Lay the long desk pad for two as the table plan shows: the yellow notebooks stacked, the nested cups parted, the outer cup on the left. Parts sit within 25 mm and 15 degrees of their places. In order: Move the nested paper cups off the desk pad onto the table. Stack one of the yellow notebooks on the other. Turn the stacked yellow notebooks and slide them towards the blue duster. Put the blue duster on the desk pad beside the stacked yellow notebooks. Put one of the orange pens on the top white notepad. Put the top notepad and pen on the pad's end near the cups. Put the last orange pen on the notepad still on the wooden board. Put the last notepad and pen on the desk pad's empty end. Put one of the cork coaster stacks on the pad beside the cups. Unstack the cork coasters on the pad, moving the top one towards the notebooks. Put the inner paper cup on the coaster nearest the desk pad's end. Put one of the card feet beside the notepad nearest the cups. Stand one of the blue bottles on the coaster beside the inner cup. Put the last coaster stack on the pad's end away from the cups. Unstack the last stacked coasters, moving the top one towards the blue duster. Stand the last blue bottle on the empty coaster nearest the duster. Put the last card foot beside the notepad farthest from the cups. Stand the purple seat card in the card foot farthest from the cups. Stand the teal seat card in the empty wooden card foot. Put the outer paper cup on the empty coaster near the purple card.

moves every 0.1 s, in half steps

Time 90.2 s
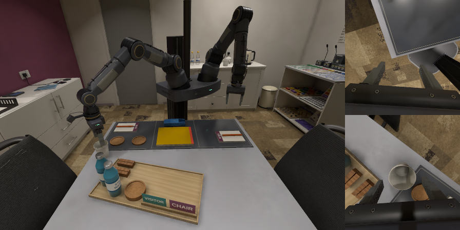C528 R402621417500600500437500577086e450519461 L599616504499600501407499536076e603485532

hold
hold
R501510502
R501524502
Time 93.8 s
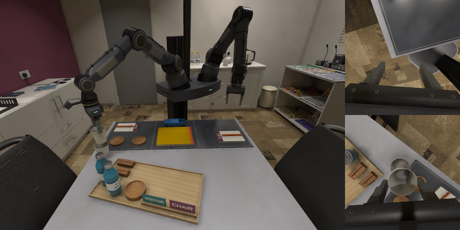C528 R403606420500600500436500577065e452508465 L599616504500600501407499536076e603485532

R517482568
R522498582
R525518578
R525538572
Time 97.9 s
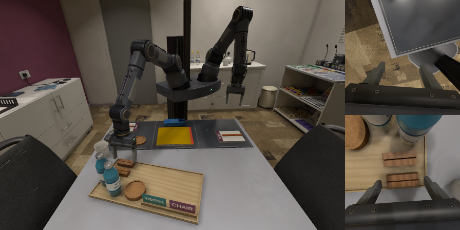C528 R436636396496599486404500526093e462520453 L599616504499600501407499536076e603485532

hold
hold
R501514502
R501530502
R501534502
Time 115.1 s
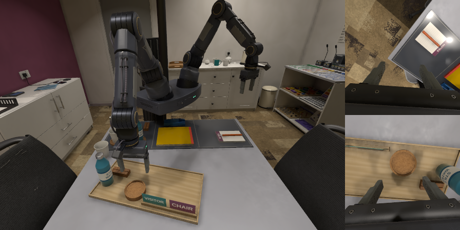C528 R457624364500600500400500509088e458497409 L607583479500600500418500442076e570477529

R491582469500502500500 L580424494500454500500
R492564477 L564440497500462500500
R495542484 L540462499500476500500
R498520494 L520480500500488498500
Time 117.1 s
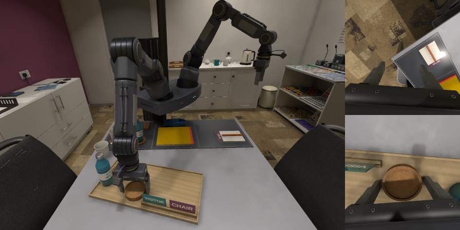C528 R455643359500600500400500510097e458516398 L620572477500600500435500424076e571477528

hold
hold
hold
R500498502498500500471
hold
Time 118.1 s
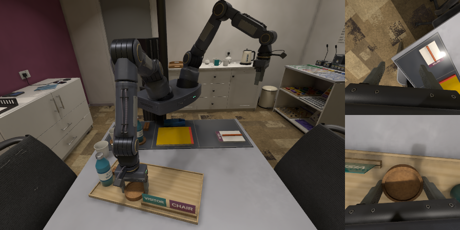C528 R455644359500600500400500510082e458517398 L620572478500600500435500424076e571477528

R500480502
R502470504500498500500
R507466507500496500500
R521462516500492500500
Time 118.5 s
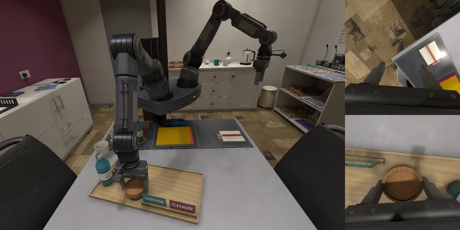C528 R456639359500600500400500508082e458512399 L620572478500600500435500424076e571477528

R541462531500488500500
R562466545500482500500
R579470560500476500500
R586474569500476500500
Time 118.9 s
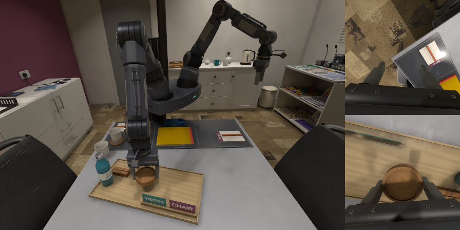C528 R469632368500600500400500495082e465503404 L620572478500600500435500424076e571477528

R586480575500476500500
R587486579500478500500
R585488580500478500500
R585490582502478500500
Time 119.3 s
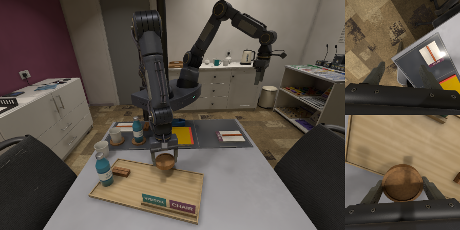C528 R487629385500600499402500478082e477496410 L620572478500600500435500424076e571477528

R585492584502480500500
R581494582500480500500
R583496584500480500500
R583498584500480500500
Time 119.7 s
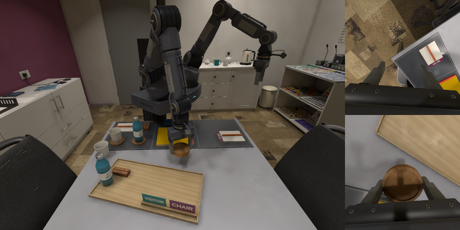C528 R506628402500600500407500463082e494493418 L620572478500600500435500424076e571477528

R581498582500480500500
R583498586500480498500 L498498502
R581500584502480498500
R581500584502480500500
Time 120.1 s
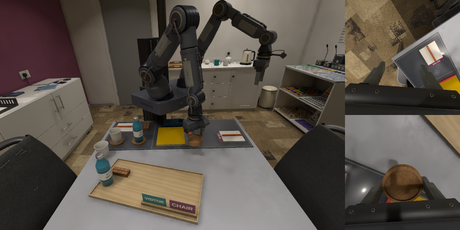C528 R524628420500600500414500449082e510492430 L620572478500600500435500424076e571477529

R579500582500480500500
R581502586500480500500
R581502586500480500500
R579504584500480498500
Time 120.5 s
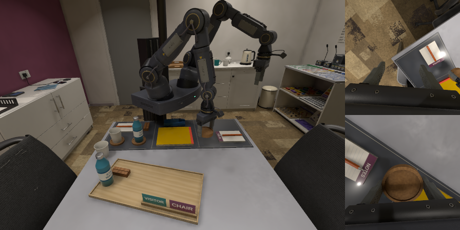C528 R542628439500600500422500437082e524494446 L620572478500600500435500424076e571477529

R577504584500478498500
R579506586500478500500
R577508586500478500500
R575510586502476498500
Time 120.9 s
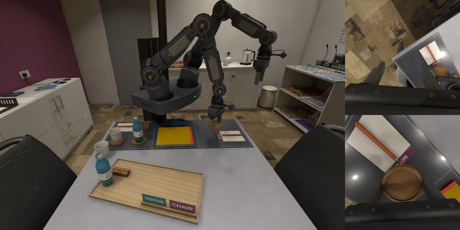C528 R559630457500600499434499425082e533498461 L620572478500600500435500424076e571477529

R573510584502476498500e530530546
R575514584500474500500e532538546
R573520586500472500500
R560526579500472498500
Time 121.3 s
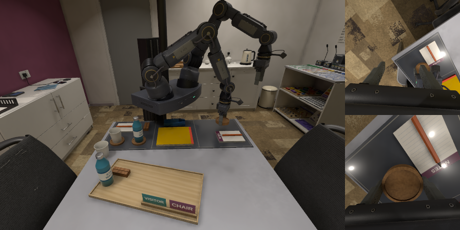C528 R576634476499600500450499414082e539505472 L620572478500600500435500424076e571477529

R549530566500474498500
R534532545502478498500
R518534527502486500500
R505530512500494500500
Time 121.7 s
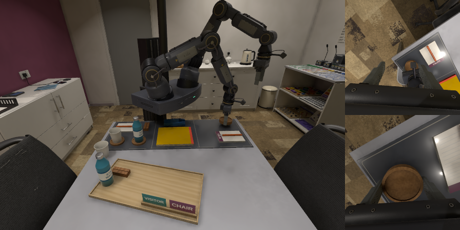C528 R584641487500600500464500407082e544515478 L620572478500600500435500424076e571477529

R500526504500498498500
R498518500500500498515
hold
hold
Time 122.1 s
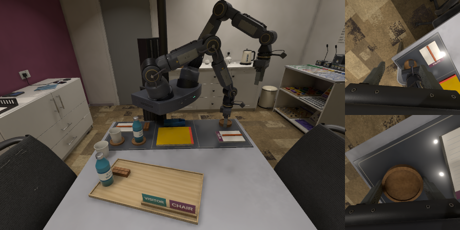C528 R584645487500600500465500406082e546518479 L620572478500600500435500424076e571477529

hold
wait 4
R498500500
R498498500
R498488500
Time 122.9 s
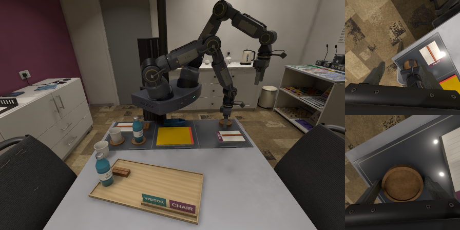C528 R584645487500600500465500406097e546518479 L620572478500600500435500424076e571477529

R496480500
R496484502
hold
hold
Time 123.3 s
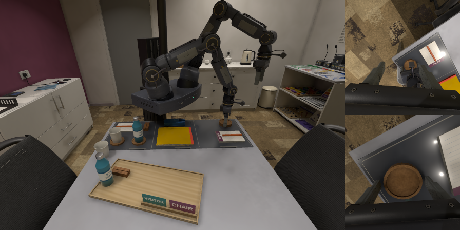C528 R584642487500600500465500406097e545516479 L620572478500600500435500424076e571477529

hold
hold
R498498498
R496500496
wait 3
R498498500500500500471
hold
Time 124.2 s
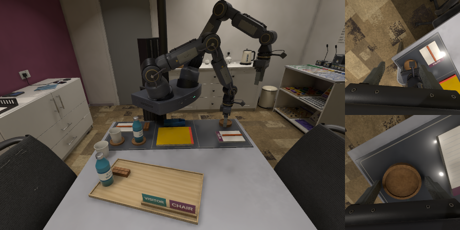C528 R584643487500600500465500406097e545516479 L620572478500600500435500424076e571477529

hold
hold
hold
hold
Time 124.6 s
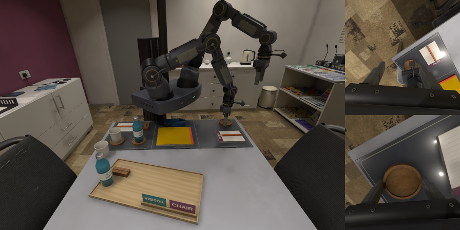C528 R584643487500600500465500406082e545516479 L620572478500600500435500424076e571477529

R498492500
R498482500
R494472500500496500500
R486464499500492500500
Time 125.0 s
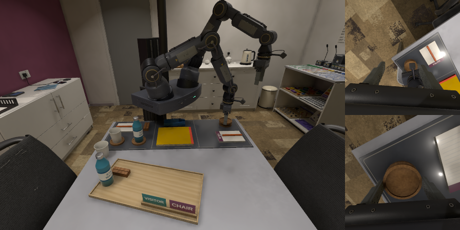C528 R583638487500600500467500406082e544513478 L620572478500600500435500424076e571477529

R468466499500484500500
R444470498500474500500
R418480499500466500500
R396498498500460500500
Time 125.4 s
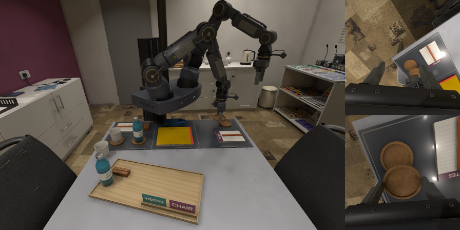C528 R569633487500600500487500401082e539504477 L620572478500600500435500424076e571477529

R394518500500458500500
R410532501500460500500
R434538501500468502500
R462534501500480502500
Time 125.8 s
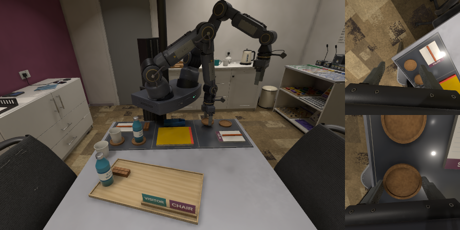C528 R552640487500600500514500401082e539504480 L620572478500600500435500424076e571477529

R482528501500490500500
R492526501
R496520500500500498515
hold
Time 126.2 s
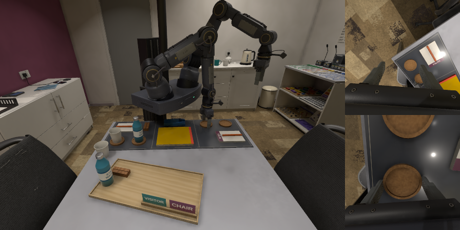C528 R551645487500600500516500401082e541509482 L620572478500600500435500424076e571477528

R498500500500500500500
hold
hold
hold
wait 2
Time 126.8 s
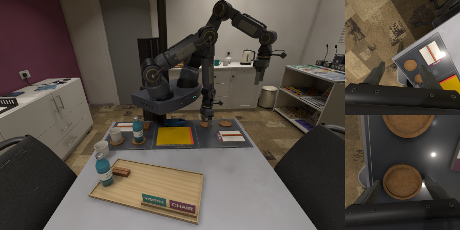C528 R551645487500600500516500401097e541509482 L620572478500600500435500424076e571477529

R498482498
R496464494500500500460
R486458479500502500460
R472458456500504500460
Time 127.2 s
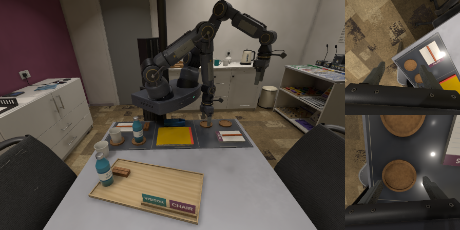C528 R549638484500600500515500401082e538503479 L620572478500600500435500424076e571477529

R454458429500508498460
R439458409500510498474
R428460397500510500500
R423464396500512500500
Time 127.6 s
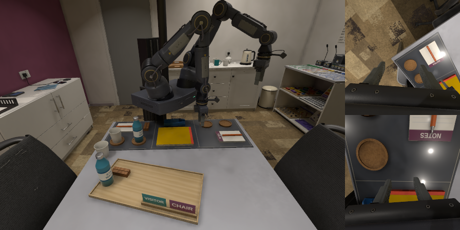C528 R536629464501600500508500400048e530494464 L620572478500600500435500424076e571477529

R422466398500512500500
R418464400498512500500
R416464404498512500500
R410464405500512500500
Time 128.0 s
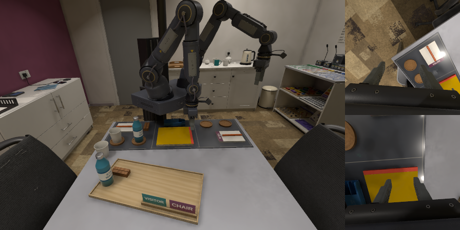C528 R519622442502600500499500400048e515486445 L620572478500600500435500424076e571477529

R408464405500512500500
R408464409498510500500
R407464415498510502500
R403462415500512502500
